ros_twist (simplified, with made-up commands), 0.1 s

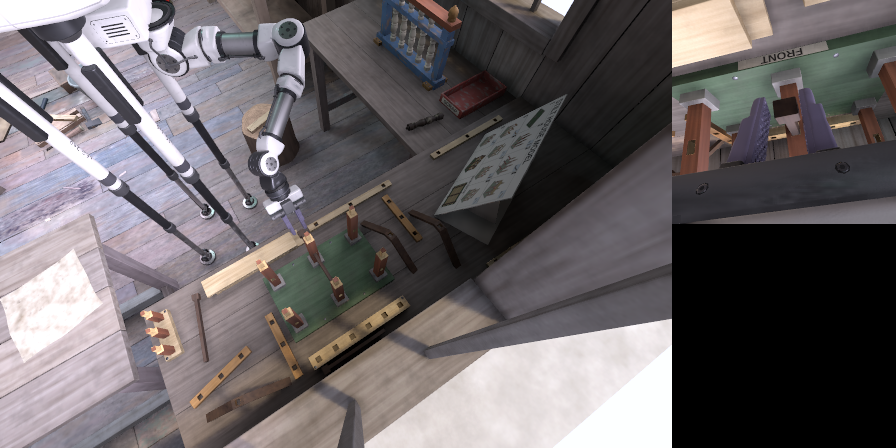R 498 -510 111, 20 -51 -84, 93 36 0, 28. Base. Camera 586 -932 956, 3 43 -90, 98 -19 -6

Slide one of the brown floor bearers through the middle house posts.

twist: {linear: {x: 0.006, y: -0.021, z: 0.000}, angular: {x: 0.00, y: 0.00, z: 0.00}}
gripper: {position: 0.028}
cmd_vel: {linear: {x: 0.000, y: 0.000}, angular: {z: 0.00}}
